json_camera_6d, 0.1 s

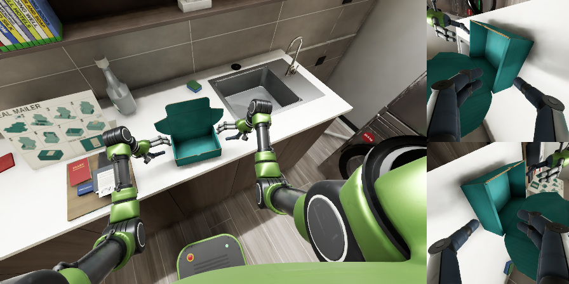R 52 -37 898, -82 32 48, -57 -45 -68, 66, tips 0 -42 146, 12 42 147, -12 41 147. L -232 27 854, 71 -2 71, -50 69 52, 53, tips 0 35 145, 12 -34 147, -12 -35 147. Base. Camera 1742, 0 -55 -84
{"right": {"position": [0.052, -0.037, 0.898], "rotation": [-0.001, 0.833, -0.553, -0.572, -0.455, -0.683], "gripper": 0.066, "thumb": [0.000, -0.042, 0.146], "index": [0.012, 0.042, 0.147], "middle": [-0.012, 0.041, 0.147]}, "left": {"position": [-0.232, 0.027, 0.854], "rotation": [0.502, 0.722, -0.476, -0.499, 0.691, 0.523], "gripper": 0.053, "thumb": [0.000, 0.035, 0.145], "index": [0.012, -0.034, 0.147], "middle": [-0.012, -0.035, 0.147]}, "base": [0.000, 0.000, 0.000]}

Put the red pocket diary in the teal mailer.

{"right": {"position": [0.052, -0.037, 0.898], "rotation": [-0.001, 0.833, -0.553, -0.572, -0.455, -0.683], "gripper": 0.066, "thumb": [0.000, -0.042, 0.145], "index": [0.012, 0.042, 0.147], "middle": [-0.012, 0.041, 0.147]}, "left": {"position": [-0.252, 0.026, 0.853], "rotation": [0.501, 0.726, -0.471, -0.534, 0.688, 0.491], "gripper": 0.060, "thumb": [0.000, 0.041, 0.145], "index": [0.012, -0.040, 0.147], "middle": [-0.012, -0.041, 0.147]}, "base": [0.000, 0.000, 0.000]}
